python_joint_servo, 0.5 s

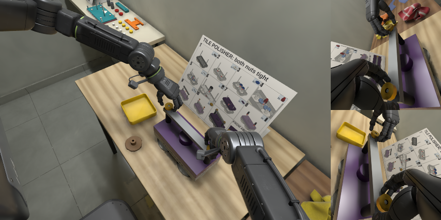R joints 55 40 -87 91 63 -37 1, 496 -97 170, -5 -2 -100, 59 81 -5, 37, tips 12 15 105, 20 64 105, 5 65 105, -8 34 50, -18 34 47. L joints 55 43 -87 91 71 -34 -15, 499 117 170, 2 3 -100, -48 88 1, 36, tips 12 -15 104, 20 -65 105, 5 -64 105, -9 -35 51, -18 -33 47. Torso joints 941. Base. Camera 213 -239 724, 38 49 -79, 80 -60 0
right.servo_j([0.963, 0.703, -1.523, 1.592, 1.102, -0.645, 0.021])
right.gripper.move(0.037)
right.move_thumb(0.012, 0.015, 0.105)
right.move_index(0.020, 0.064, 0.105)
right.move_middle(0.005, 0.065, 0.105)
right.move_ring(-0.008, 0.034, 0.050)
right.move_little(-0.018, 0.034, 0.047)
left.servo_j([0.955, 0.751, -1.515, 1.584, 1.234, -0.596, -0.269])
left.gripper.move(0.036)
left.move_thumb(0.012, -0.015, 0.104)
left.move_index(0.020, -0.065, 0.105)
left.move_middle(0.005, -0.064, 0.105)
left.move_ring(-0.009, -0.035, 0.051)
left.move_little(-0.018, -0.033, 0.047)
torso.move(0.941)
base.move(0.000, 0.000, 0.000)

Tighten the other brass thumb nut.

right.servo_j([1.039, 0.431, -1.455, 1.011, 1.911, -1.236, -1.648])
right.move_middle(0.005, 0.064, 0.105)
right.move_ring(-0.008, 0.034, 0.055)
right.move_little(-0.018, 0.034, 0.048)
left.servo_j([0.547, 0.578, -1.106, 1.782, 0.112, -1.240, 1.198])
left.move_index(0.020, -0.063, 0.105)
left.move_ring(-0.008, -0.034, 0.055)
left.move_little(-0.018, -0.032, 0.049)
